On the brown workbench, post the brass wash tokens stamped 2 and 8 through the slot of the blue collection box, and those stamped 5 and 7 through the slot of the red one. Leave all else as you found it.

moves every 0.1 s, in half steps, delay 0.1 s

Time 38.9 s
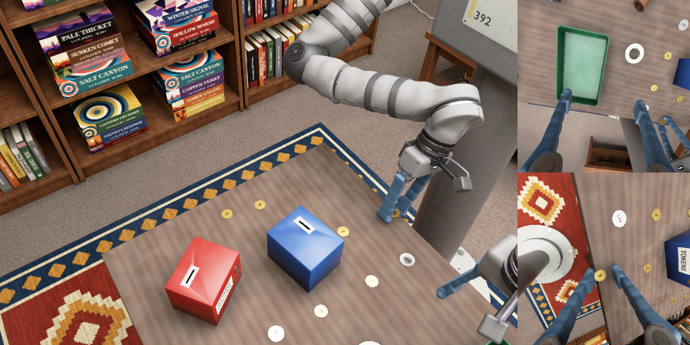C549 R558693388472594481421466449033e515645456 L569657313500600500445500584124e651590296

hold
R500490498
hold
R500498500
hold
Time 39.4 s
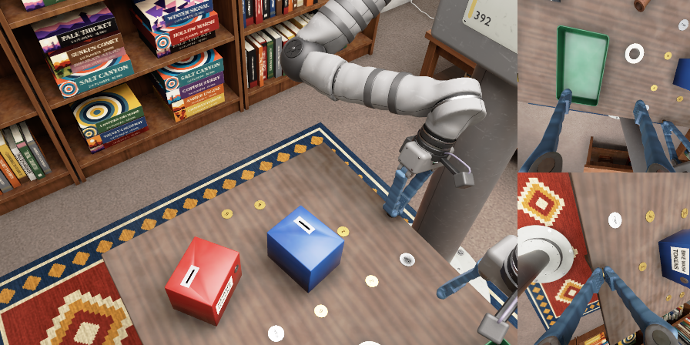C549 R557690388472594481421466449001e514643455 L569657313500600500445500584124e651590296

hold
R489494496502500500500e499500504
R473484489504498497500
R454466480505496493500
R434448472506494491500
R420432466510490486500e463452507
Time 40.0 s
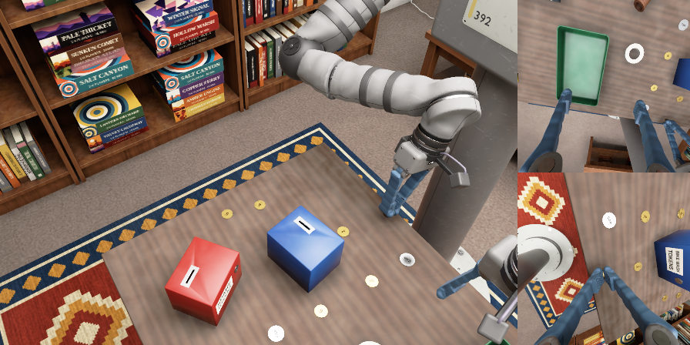C549 R554688387473595483421468448000e512642455 L569657313500600500445500584124e651590296

R410424464513488483500e464446503
R405420461515488481500e467444498
R403422459515488481500
R398428458515488481500
R396438457513488481500
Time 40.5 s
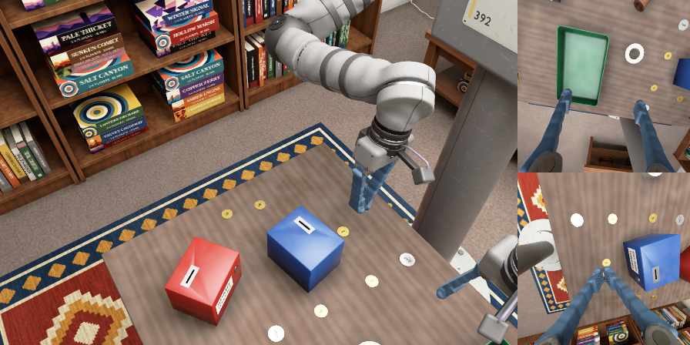C549 R535673379486599490422483440000e505630456 L569657313500600500445500584124e651590296

R394456457511488484500e495466474
R401476460510490486500e507484470
R421498468506492491500
R445512478
R471514489502498500500
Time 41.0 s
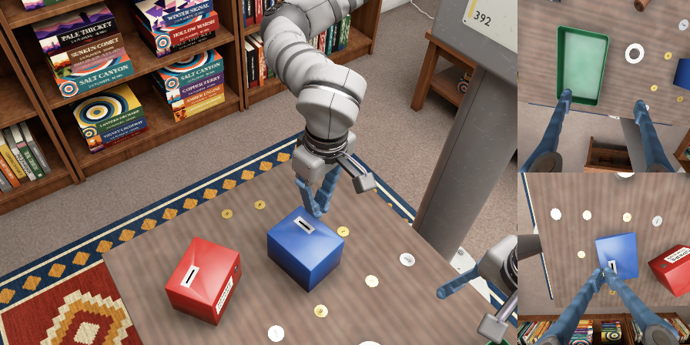C549 R514664370500600499426499433000e504623450 L569657313500600500445500584124e651590296

R489510494
hold
hold
hold
hold
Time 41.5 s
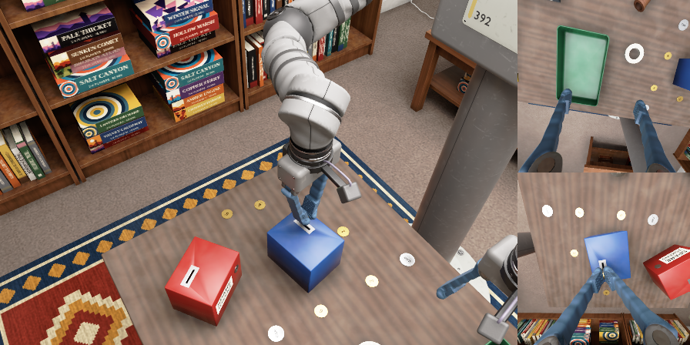C549 R511666369500600500427500432000e505624449 L569657313500600500445500584124e651590296

hold
R500508500
R500516500
R500520500
R500516500
R500514500
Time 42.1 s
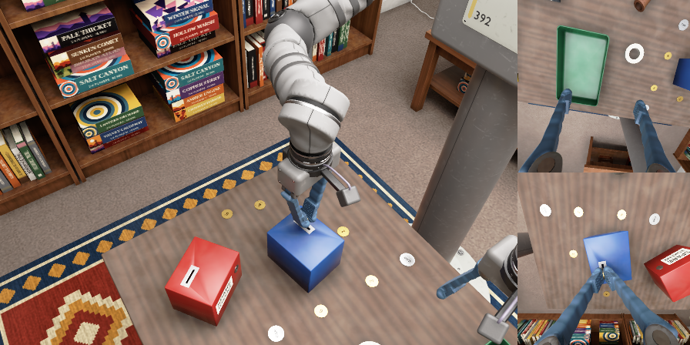C549 R511668369500600500427500432000e506625449 L569657313500600500445500584124e651590296

R500512500
R500510500
R500508500
R500506500
hold
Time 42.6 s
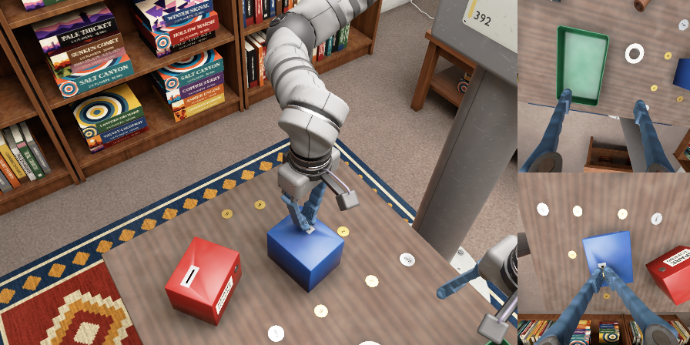C549 R511671369500600500427500432000e506627449 L569657313500600500445500584124e651590296

hold
hold
R500500500500500500510
R500500500500500500504
hold
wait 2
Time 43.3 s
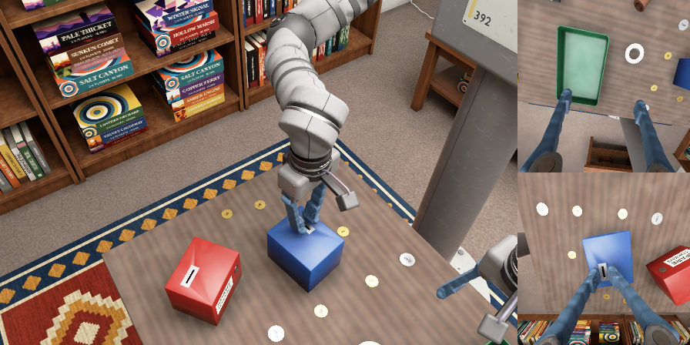C549 R511671369500600500427500432016e507627449 L569657313500600500445500584124e651590296

hold
hold
hold
hold
hold
